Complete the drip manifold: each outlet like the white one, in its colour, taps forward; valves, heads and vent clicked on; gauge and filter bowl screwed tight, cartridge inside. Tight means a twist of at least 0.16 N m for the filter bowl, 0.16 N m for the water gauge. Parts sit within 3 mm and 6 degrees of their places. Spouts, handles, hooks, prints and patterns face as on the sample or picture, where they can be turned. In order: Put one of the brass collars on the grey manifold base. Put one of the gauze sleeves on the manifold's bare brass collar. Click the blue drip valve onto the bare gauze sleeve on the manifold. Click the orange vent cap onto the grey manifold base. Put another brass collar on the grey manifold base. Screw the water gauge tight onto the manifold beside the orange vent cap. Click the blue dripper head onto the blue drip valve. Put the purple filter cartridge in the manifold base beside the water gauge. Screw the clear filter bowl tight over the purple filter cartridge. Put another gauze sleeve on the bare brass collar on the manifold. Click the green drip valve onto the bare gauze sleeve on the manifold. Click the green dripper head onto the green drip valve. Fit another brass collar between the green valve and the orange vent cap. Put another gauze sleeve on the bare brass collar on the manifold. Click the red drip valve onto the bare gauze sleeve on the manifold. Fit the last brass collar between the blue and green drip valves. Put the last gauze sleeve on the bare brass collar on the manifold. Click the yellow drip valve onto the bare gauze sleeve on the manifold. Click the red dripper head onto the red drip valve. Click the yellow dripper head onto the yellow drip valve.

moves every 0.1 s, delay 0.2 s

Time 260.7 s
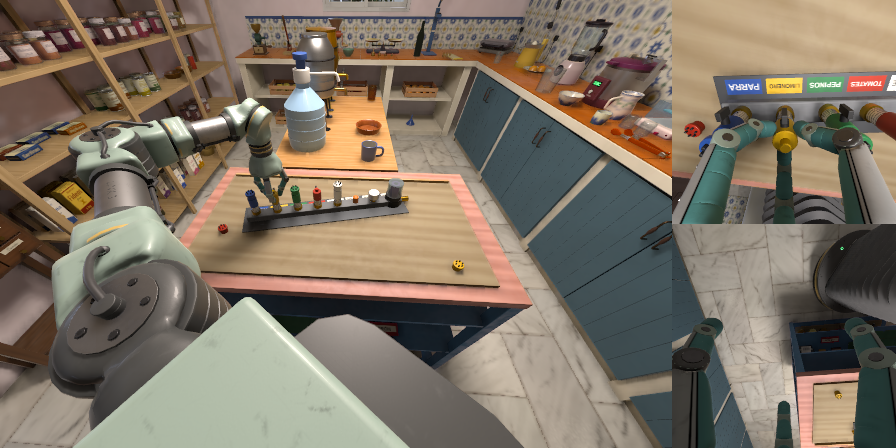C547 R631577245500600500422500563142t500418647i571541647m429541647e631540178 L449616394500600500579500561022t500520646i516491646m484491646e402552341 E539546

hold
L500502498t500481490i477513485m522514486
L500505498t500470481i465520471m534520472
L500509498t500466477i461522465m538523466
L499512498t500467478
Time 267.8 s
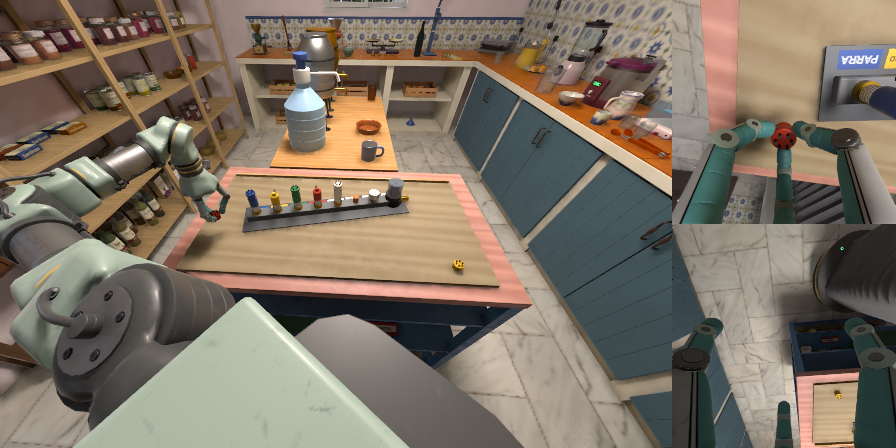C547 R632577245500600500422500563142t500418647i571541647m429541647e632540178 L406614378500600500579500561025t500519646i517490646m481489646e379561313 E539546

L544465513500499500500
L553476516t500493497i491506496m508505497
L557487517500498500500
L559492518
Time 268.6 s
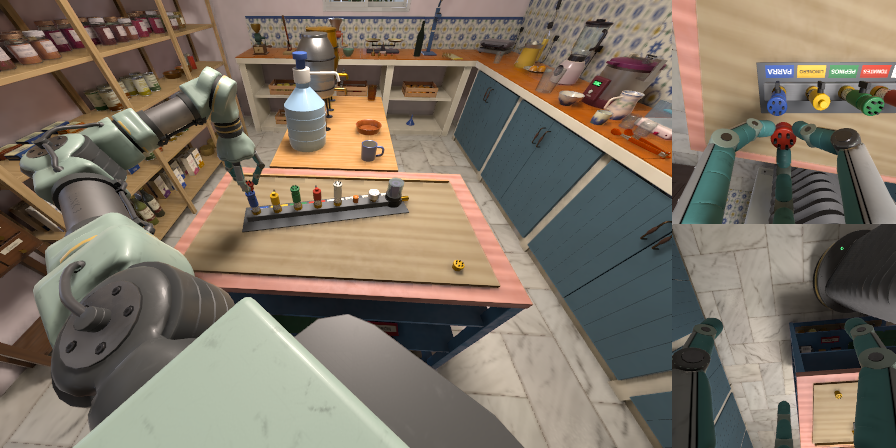C547 R632577245500600500422500563142t500418647i571541647m429541647e631540178 L440598389500600500577500563025t500519646i518490647m481489646e396551335 E539546

L559495517500498500500e544486532
L559494518e547486530
L559495518501498499500
L558497517
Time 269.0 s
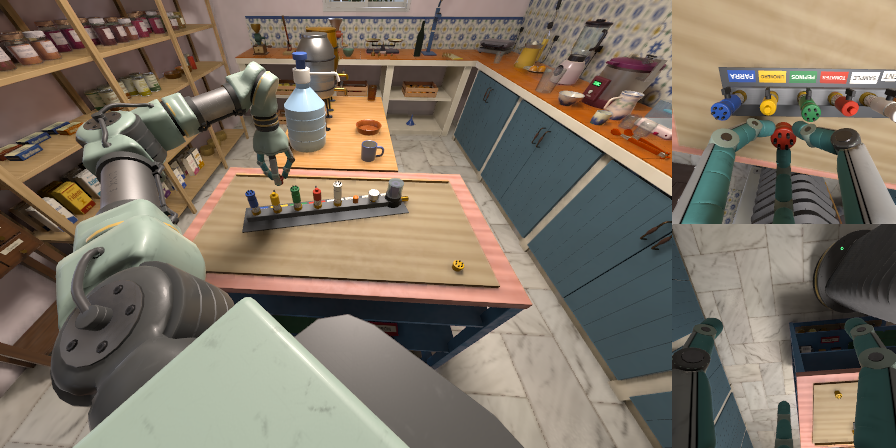C547 R631577245500600500422500563142t500418647i571541647m429541647e631540178 L461598395499600499576501565025t500519646i518490647m481489646e411546347 E539546

L551500515
L541504511500499500500
L525510503
L512516496i490505495m508506496
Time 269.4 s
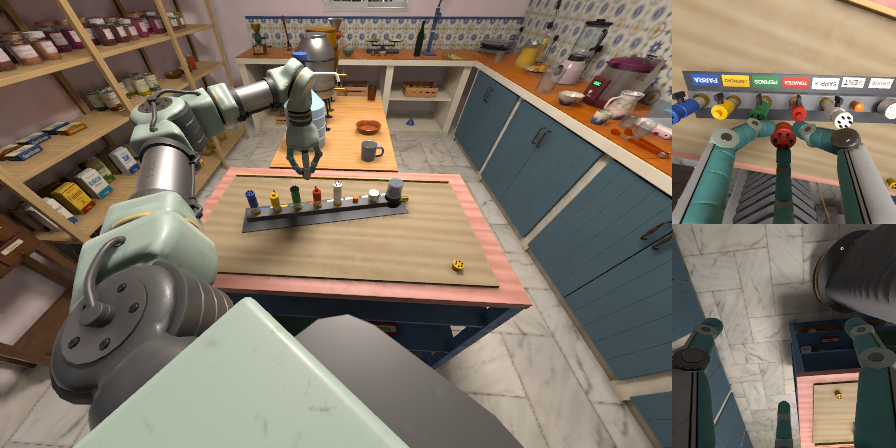C547 R631577245500600500422500563142t500418647i571541647m429541647e631540178 L480598401500600500575500566025t500519646i518490647m481489646e427545354 E539546

L502513493
hold
L499500498
hold
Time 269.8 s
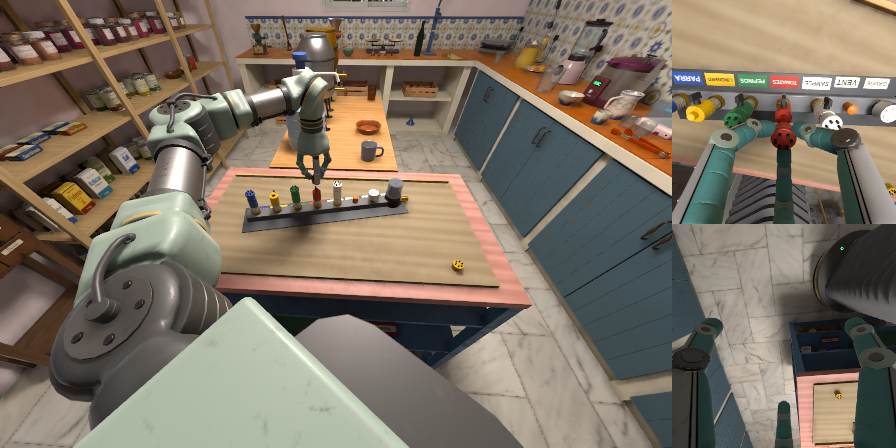C547 R631577245500600500422500563142t500418647i571541647m429541647e631540178 L483603400500600500575500566025t500519646i517490646m481489646e429547355 E539546

hold
hold
hold
hold
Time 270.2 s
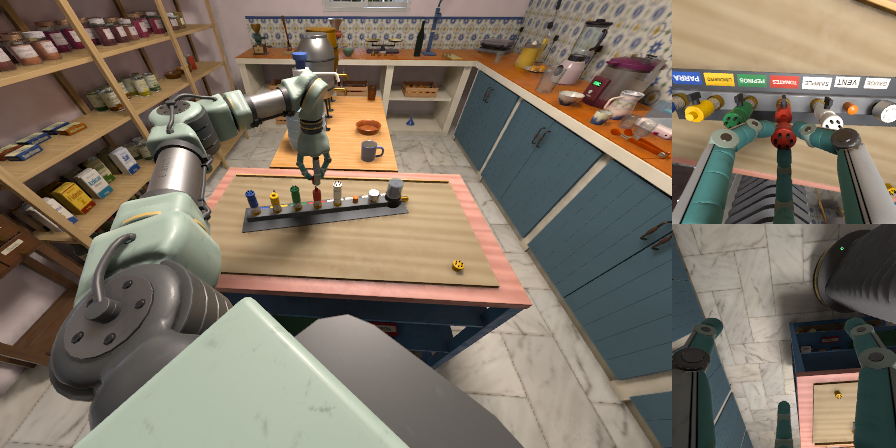C547 R631577245500600500422500563142t500418647i571541647m429541647e631540178 L483603400500600500575500566025t500519646i517490646m481489646e429547355 E539546

L499504499
L499509499500499500500
L499513499
L499513499
L500511499
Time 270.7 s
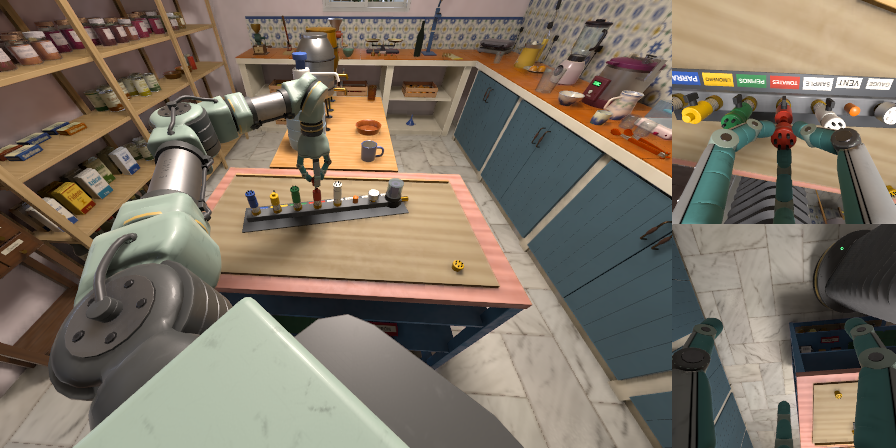C547 R631577245500600500422500563142t500418647i571541647m429541647e631540178 L483605400500600500575501567025t500519646i517490646m481489646e429548355 E539546

L500508499
L500504499
Li491506496m510505496
L499500499
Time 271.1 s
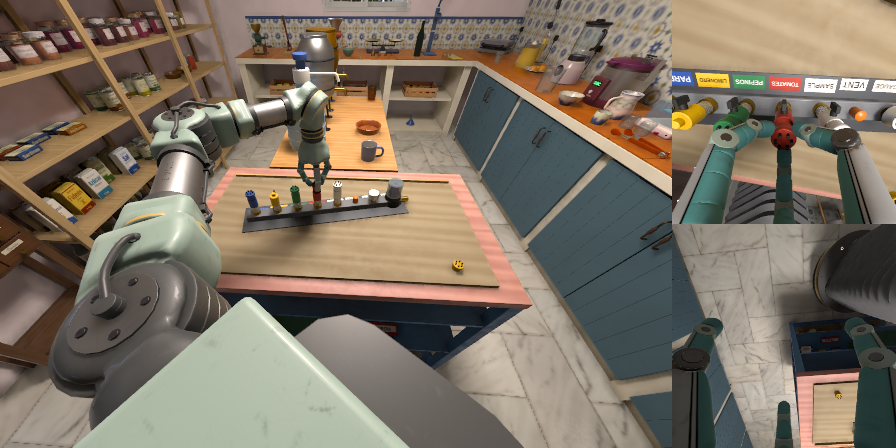C547 R631577245500600500422500563142t500418647i571541647m429541647e631540178 L483609400500600500574500567025t500519646i517490646m481489646e429550355 E539546

hold
hold
L499500499t500486494i482511491m518510491
L499501499t500476487i471518479m529517480
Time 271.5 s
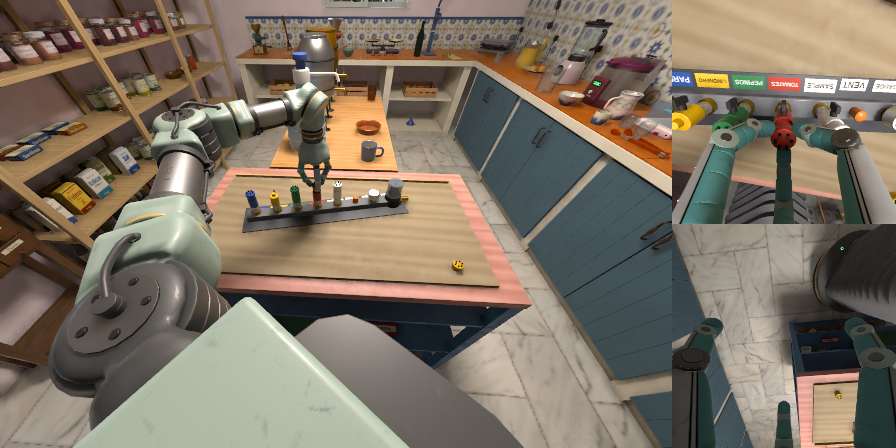C547 R631577245500600500422500563142t500418647i571541647m429541647e631540178 L483609400500600500574500567025t500519646i517490646m481489646e429550355 E539546

L499504499t500466477i460523464m539523465
L499507499
L499511499m538523467
L499514498500500500500t500468478
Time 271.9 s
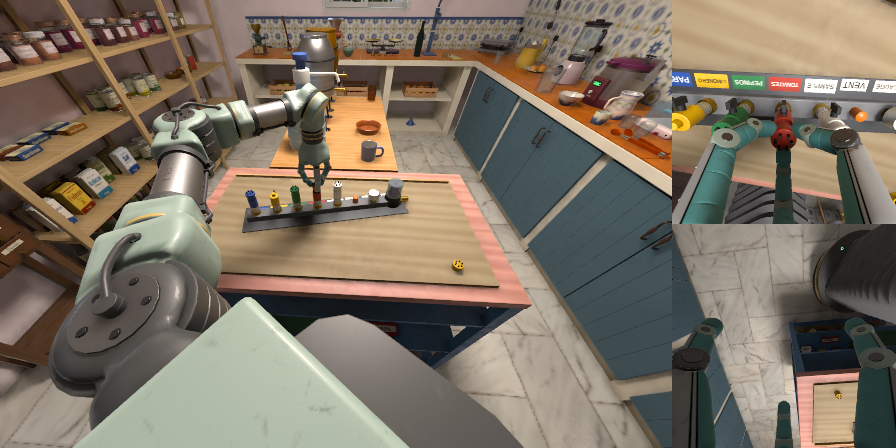C547 R631577245500600500422500563142t500418647i571541647m429541647e631540178 L483610400500600500574500567022t500518645i517492646m483489645e429550356 E539546

L499516498t500468479i460521465
L498517498
L498517499
L498513499
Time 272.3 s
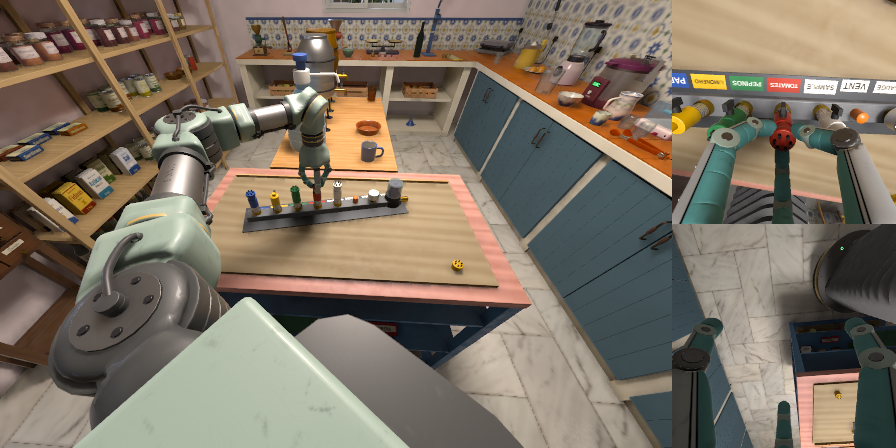C547 R631577245500600500422500563142t500418647i571541647m429541647e631541179 L484612401500600501574499567022t500517645i518492646m484488644e428552356 E539546

L498507499
L498502498
L498498499
L498495498
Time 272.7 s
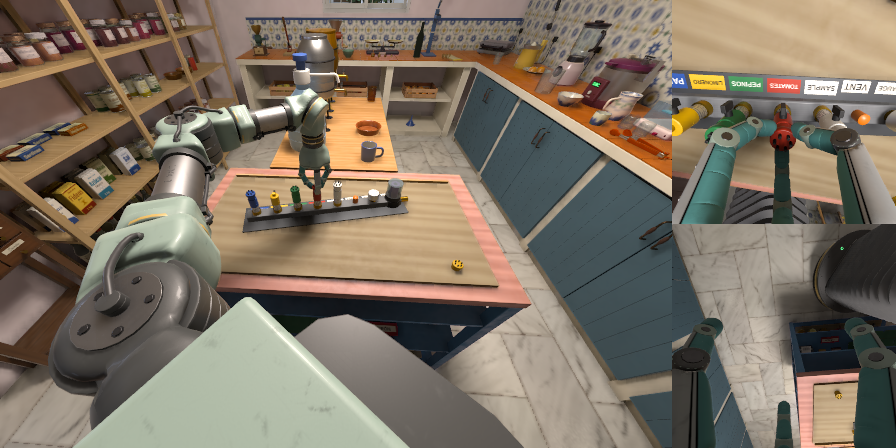C547 R632577245500600500422500563142t500418647i571541647m429541647e631541179 L484612401500600501574499567022t500517645i518492645m484488644e429552356 E539546

hold
Lt500470480i462520468m535523471
Lt500469480i461520467m535523470
Lt500468479i460521465m537524468
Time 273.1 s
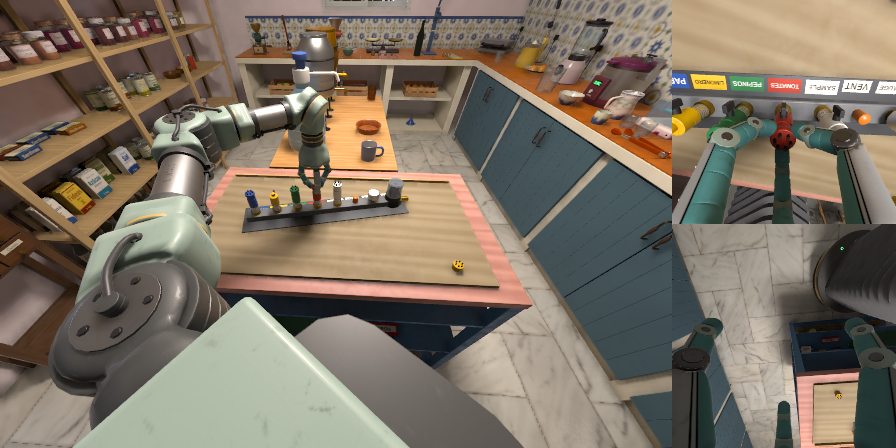C548 R631577245500600500422500563142t500418647i571541647m429541647e631540177 L483612400500600500575500567022t500518645i518492646m483488645e428551355 E539546

hold
Lt500475485i467517476m530519478
Lt500491496i487507494m511507494
L499495498t500501500i501500500m499500500
Lt500502500i501499500m498499500
L500496499t500502500i502498500m497498500
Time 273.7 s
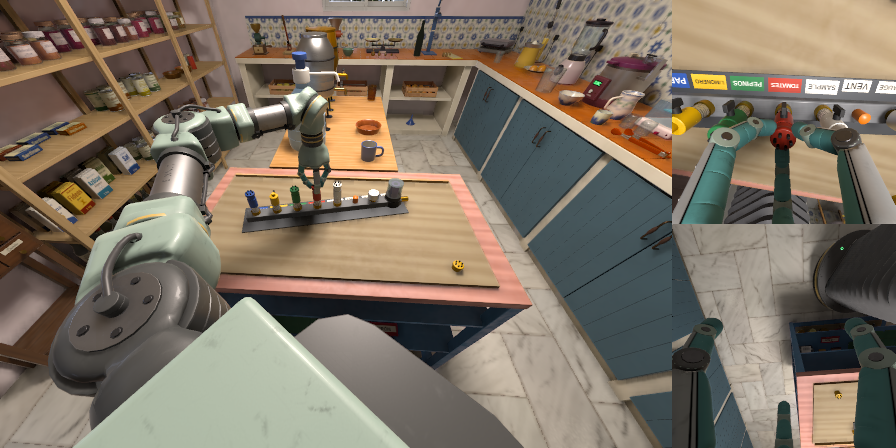C547 R631577244500600500422500563142t500418647i571541647m429541647e631540177 L483611399500600500575500567025t500519646i519492646m483488645e428551355 E539546

Lt500503499i502498499m497498499
Lt500506500i505495500m495498501
Lt500506500i504496500m496499501
Lt500505501
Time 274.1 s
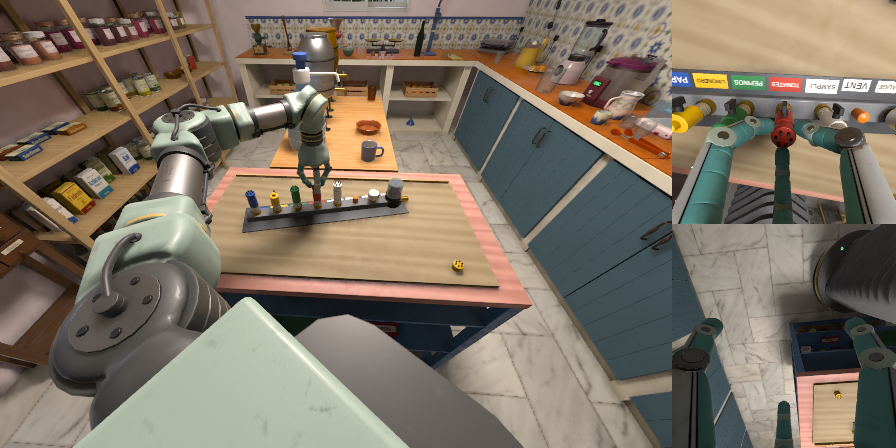C547 R631577245500600500422500563142t500418647i571541647m429541647e631540178 L483611400500600500574500567032t500524645i522490646m479486645e428551355 E539546

Lm498501501
hold
L499498499i500499500
L499496499i499500500m501501500
L501489498i500499500m501500500
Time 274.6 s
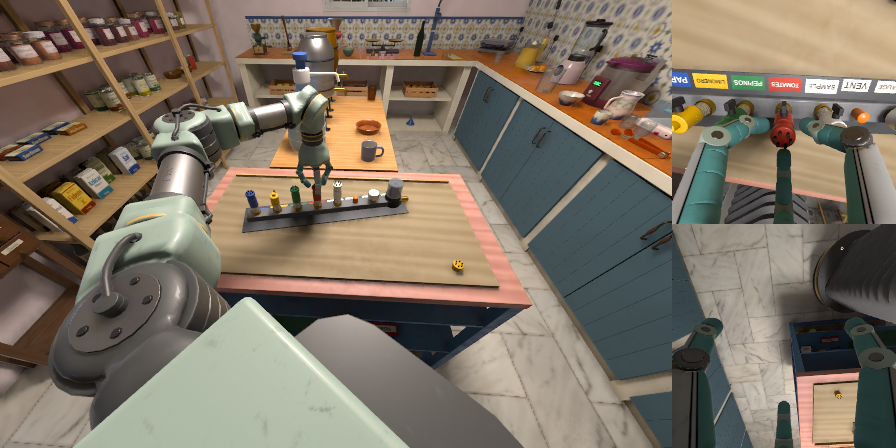C547 R631577245500600500422500563142t500418647i571541647m429541647e631540178 L483611400500600500574500567040t500528646i525487646m475486647e428551355 E539546

L505481496
L517475489
L531475481500501500500m499500500
L544484474
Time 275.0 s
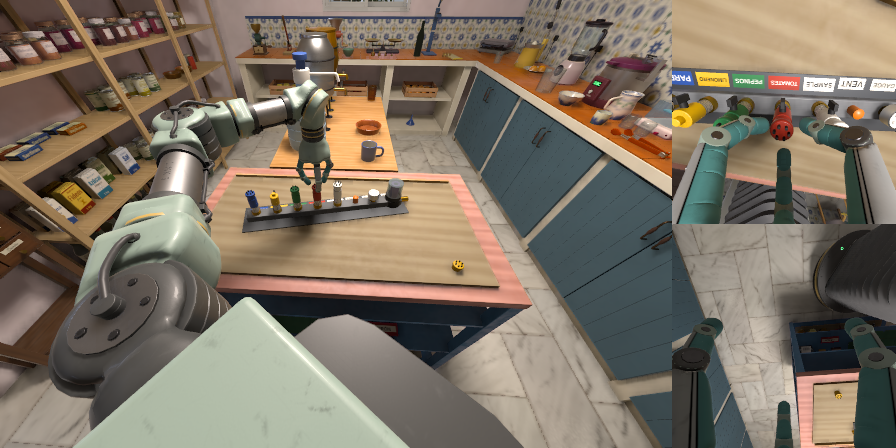C547 R631577245500600500422500563142t500418647i571541647m429541647e631540178 L485606399500600500574500567040t500528646i524486646m476486647e429548355 E539546

L552494470500501500500
L555503468500501500500
L555508468500502500500
L555510468
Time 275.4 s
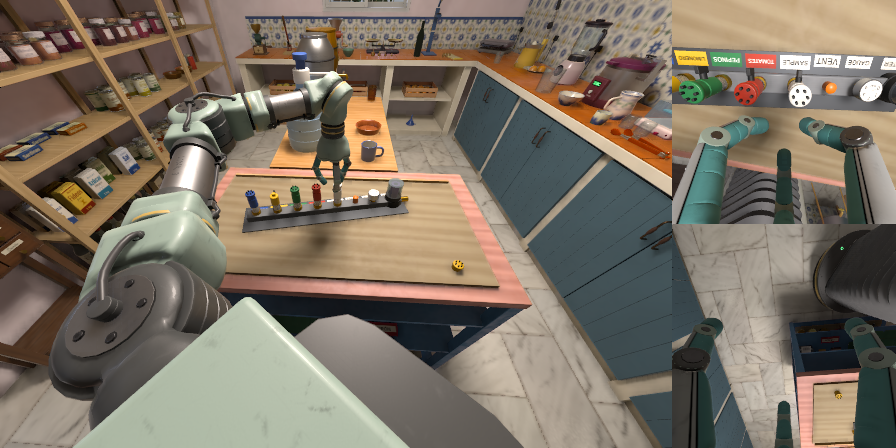C547 R631577245500600500422500563142t500418647i571541647m429541647e631540178 L502602389500600500575500566040t500528646i525486646m475486647e439547358 E539546

L554510468
L555509468500501499500
L554510468
L554510469500502499500
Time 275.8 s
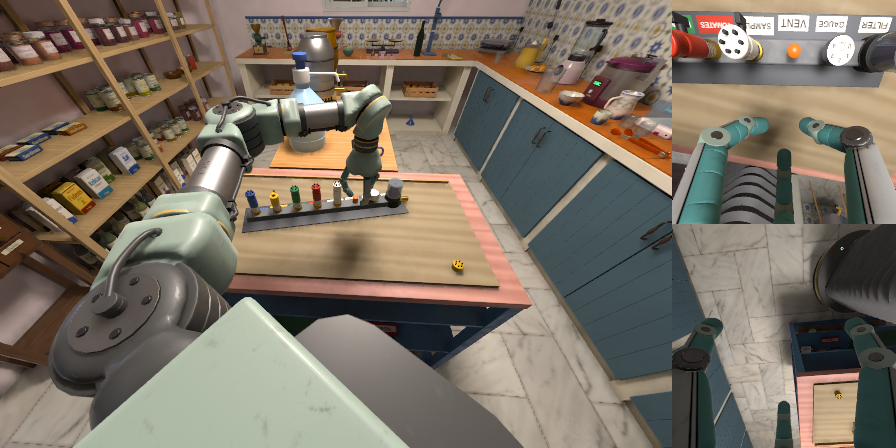C547 R631577245500600500422500563142t500418647i571541647m429541647e631540178 L522606378499600500576500565040t500528646i525486646m475486647e454549360 E539546

L554511469
L555510469500502500500
L555510468
L554510468
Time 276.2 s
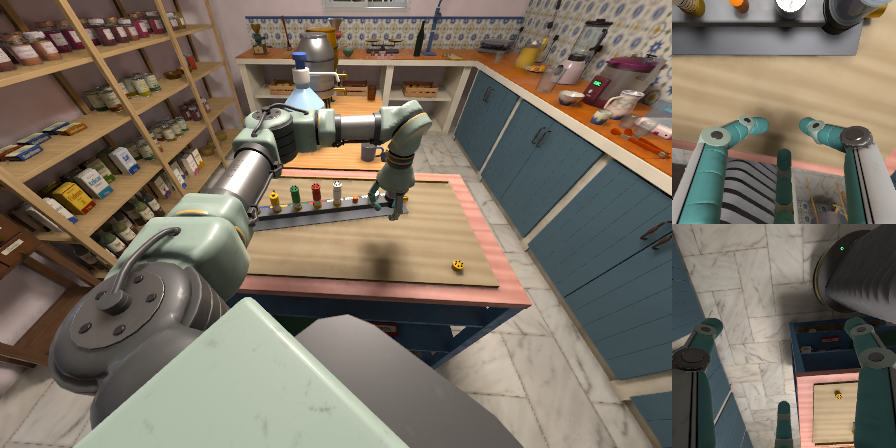C547 R631577245500600500422500563142t500418647i571541647m429541647e631540178 L542610367500600500578500563040t500528646i525486646m475486647e471552360 E539546

L554510468500501499500
L554510469500502499500
L554510469
L553511469
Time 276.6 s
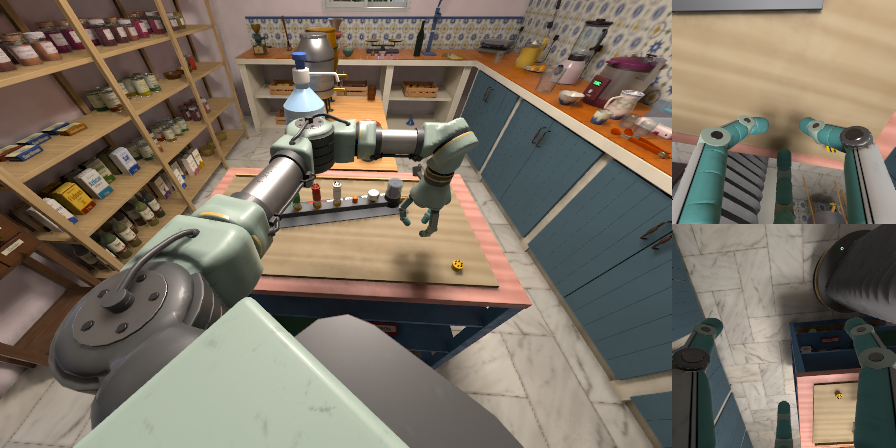C547 R631577245500600500422500563142t500418647i571541647m429541647e631540178 L561614356500600500579500562040t500528646i525486646m475486647e491555355 E539546

L552512470500501500500
L545512474
L535514478501501499500
L520516484
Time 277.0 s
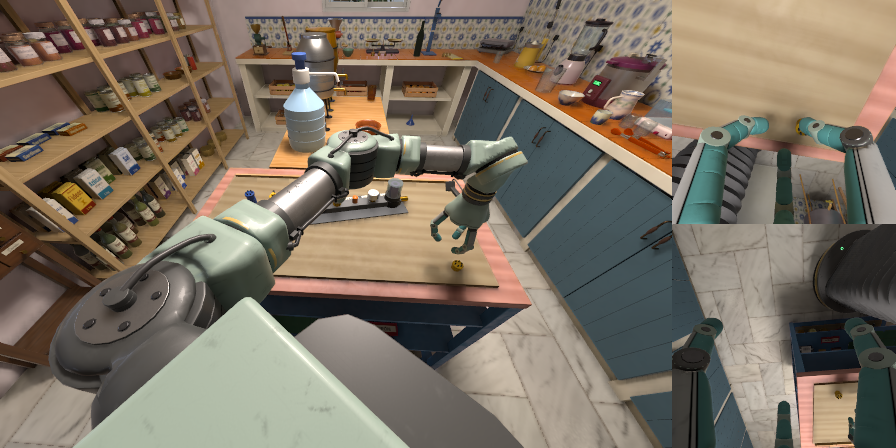C547 R631577245500600500422500563142t500418647i571541647m429541647e630540178 L580619345499600500580501561040t500528646i525486646m475486647e510557345 E539546

L508519487
L501513493
L499506496
hold
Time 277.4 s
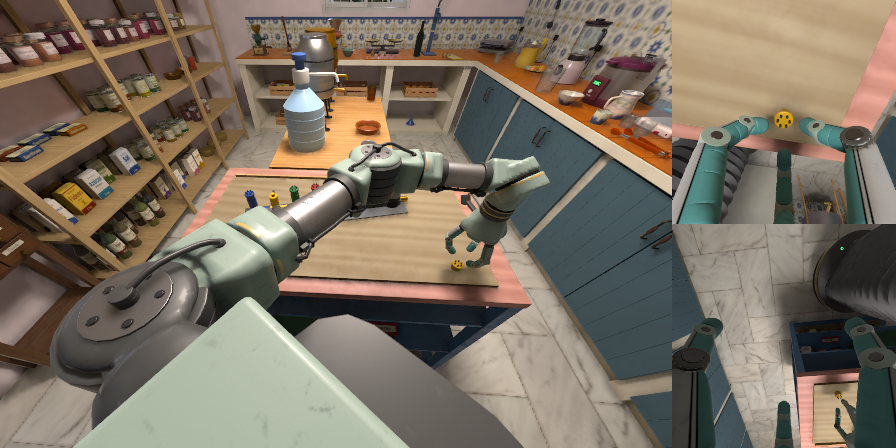C547 R631577245500600500422500563142t500418647i571541647m429541647e630540178 L586625341500600500580500560040t500528646i525486646m475486647e515561341 E539546

hold
hold
hold
hold
L497499501
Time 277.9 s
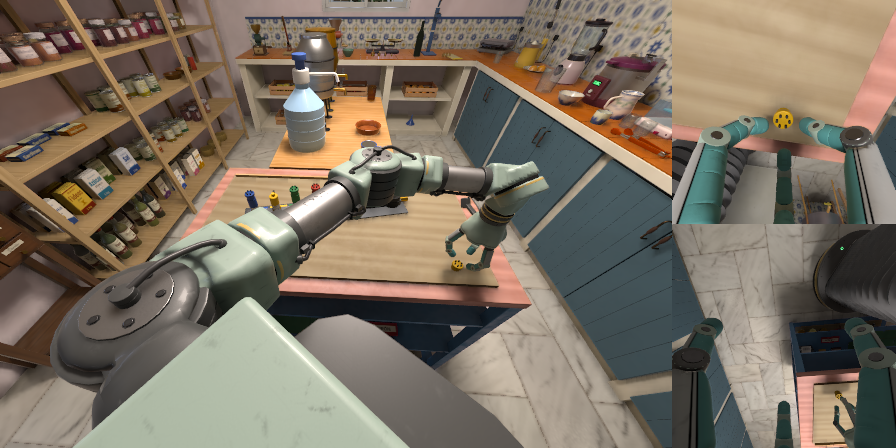C547 R631577245500600500422500563142t500418647i571541647m429541647e630540178 L586626340500600500580500560040t500528646i525486646m475486647e515562341 E539546

hold
L497499500
hold
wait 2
L498506500
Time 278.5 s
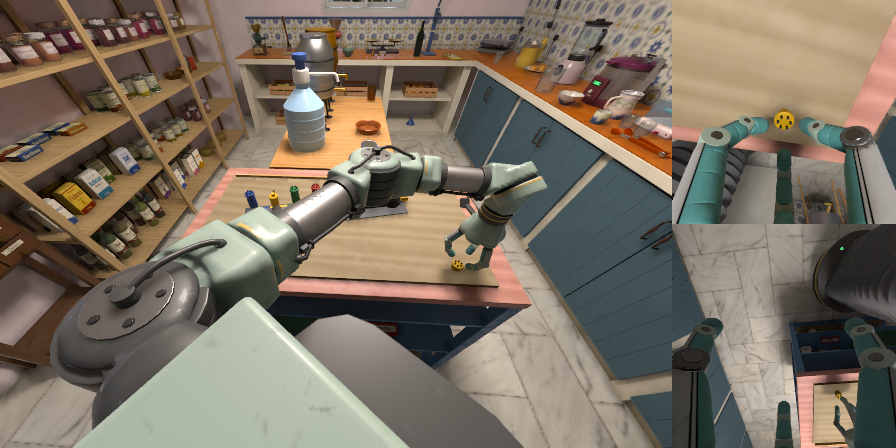C547 R631577245500600500422500563142t500418647i571541647m429541647e630540178 L586626341500600500580500560040t500528646i525486646m475486647e515562341 E539546

L497513500
L497520500
L498521500t500496500i497502500m504502500
L499519500i496502500
L499513500t500495500m504502500
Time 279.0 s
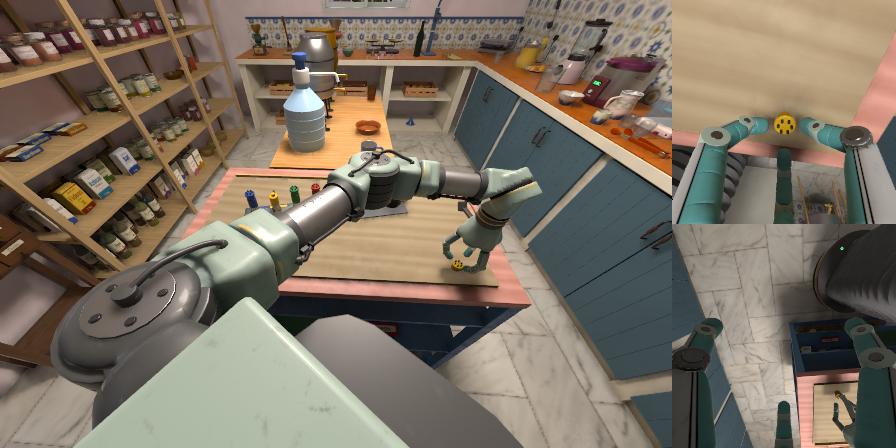C547 R631577245500600500422500563142t500418647i571541647m429541647e630540178 L585631341500600500580500560040t500528646i524486646m475486647e515565340 E539546

L498506499t500496500i496502500m505502500
L498502499t500496500i496502500m504502500
Lt500496500i496502500m504503500
Lt500498500i496502500m502501500
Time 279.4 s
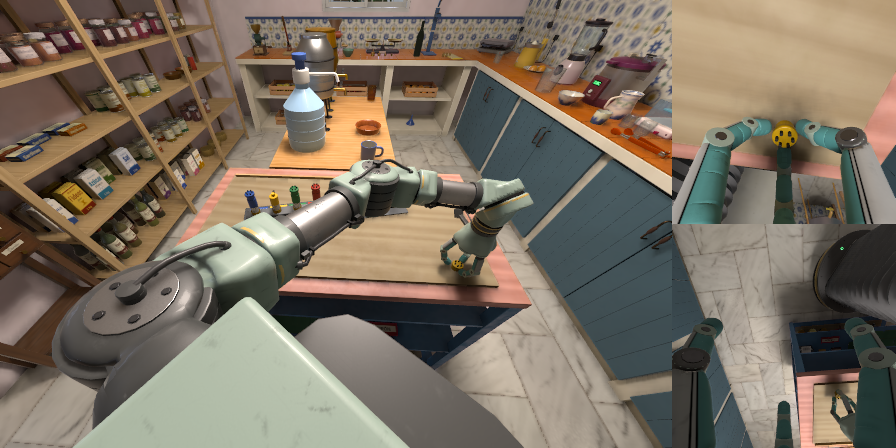C547 R631577245500600500422500563142t500418647i571541647m429541647e630540178 L585636341500600500580500560030t500523646i520488646m480488647e515568340 E539546

Lt500498499i498502499m503502498
L498497500t500494497i493505496m509505495
L495489501t500490495i488507493m514508493
L489479504t500489495i487507493
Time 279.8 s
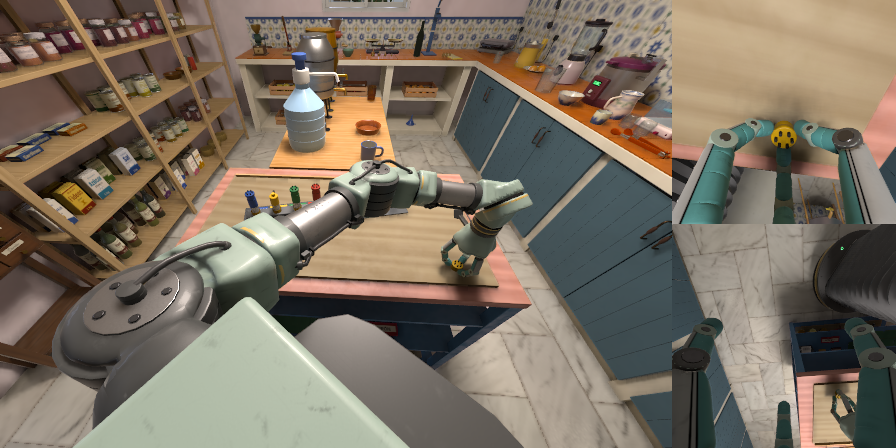C547 R631577245500600500422500563142t500418647i571541647m429541647e630540178 L585636341500600500580500560026t500521646i518490647m482489646e515568340 E539546

L475472509m513508494e479488518
L461470514t500490496
L448473520499499500500t500492497i490506495m511507495
L441477522499498500500t500493497i491505496m509506495
